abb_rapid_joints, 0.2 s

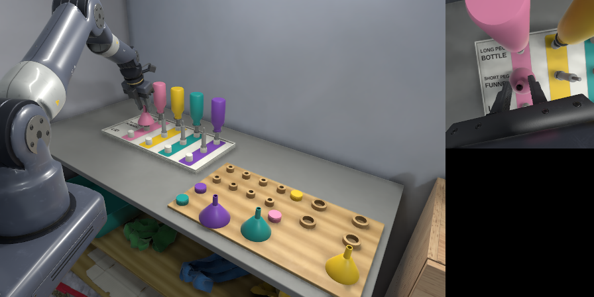R joints -7 70 43 -9 49 -153, 758 64 872, 33 -8 -94, -25 -97 0, 33. Torso joints 535. Base. Camera -334 -432 1326, 87 14 -47, 18 -98 4
MoveAbsJ [-7.4,69.8,43.4,-9.4,48.6,-152.8], vmax, fine, tool0;
g_MoveTo 33.5;
Set_torso [534.9];
Set_base [0.0,0.0,0.0];

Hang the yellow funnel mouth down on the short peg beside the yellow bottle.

MoveAbsJ [-7.3,67.3,43.6,-9.0,50.9,-153.4], vmax, fine, tool0;
